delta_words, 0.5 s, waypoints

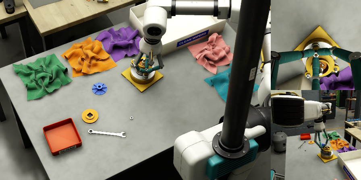R 120 1371 1051, -2 100 10, -85 -7 52, 7, tips 0 -9 199, 9 5 199, -9 5 199. Base. Camera 1468, 5 82 57, 100 -6 0

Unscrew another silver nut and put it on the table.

R up 12 close 7t500504499i495496498m504497498 B500500500
